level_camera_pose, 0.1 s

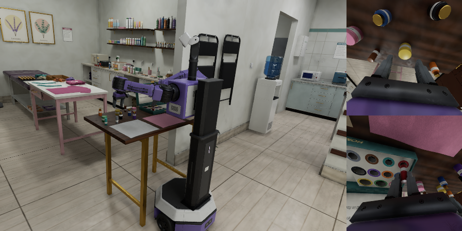R -140 498 1811, -36 93 12, -31 0 -95, 18. L -431 498 1708, -19 97 17, -68 0 -73, 61. Base. Camera 579, 2 31 95, 100 -7 0
R465624703464593512469500405018 L392625677481597517432500427061 B500500500

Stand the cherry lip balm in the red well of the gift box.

R465625703464593512469500405014
